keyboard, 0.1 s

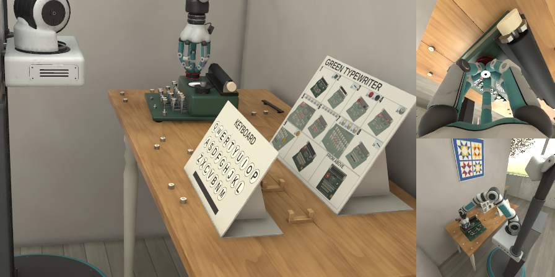R -19 459 2038, 0 100 0, 10 0 -100, 17, tips 0 -16 146, 15 -6 146, 13 10 146, -7 16 146, -15 -7 147. Base. Camera 580, 2 33 94, 100 -7 0

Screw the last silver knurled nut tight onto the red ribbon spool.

> e11 z2 thumb 0 -2 0 index 2 -1 0 middle 1 1 0 ring -2 2 0 little -2 -1 0
